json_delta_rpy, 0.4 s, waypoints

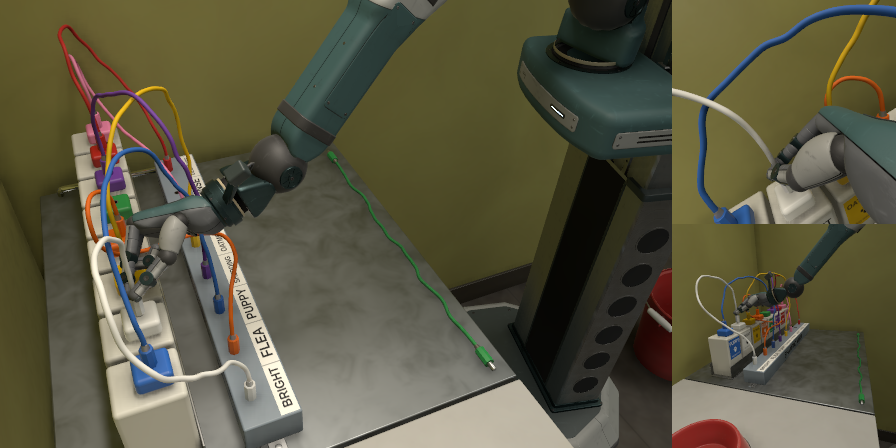R 790 338 218, 41 79 -46, 89 -46 0, 0, tips 16 40 125, 17 51 125, 6 45 63. Base. Camera 636 862 726, -13 -76 -64, -99 16 1

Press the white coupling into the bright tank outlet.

{"arm": {"position": {"x": -0.2, "y": -0.7, "z": -18.7}, "rotation": {"roll": -0.2, "pitch": 0.3, "yaw": 0.1}, "thumb": {"thumb_x": 2.4, "thumb_y": 27.9, "thumb_z": -12.9}, "index": {"index_x": 5.0, "index_y": -25.6, "index_z": -13.4}, "middle": {"middle_x": 0.0, "middle_y": 0.5, "middle_z": -0.1}}}
